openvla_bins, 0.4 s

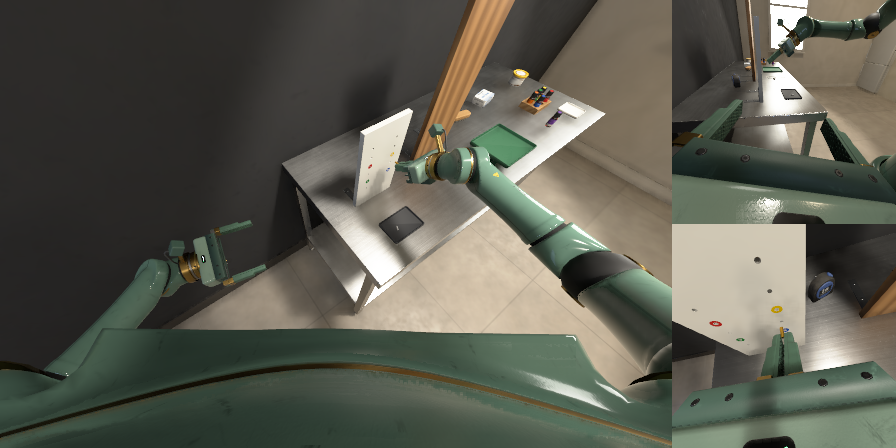R 193 -171 678, -44 -21 87, 82 -50 29, 4. L -203 54 559, 91 -32 27, 39 87 -30, 110. Base. Camera 1417, 0 -51 -86

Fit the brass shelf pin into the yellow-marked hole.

122 117 125 128 128 128 1 128 128 128 128 128 128 255 128 128 128
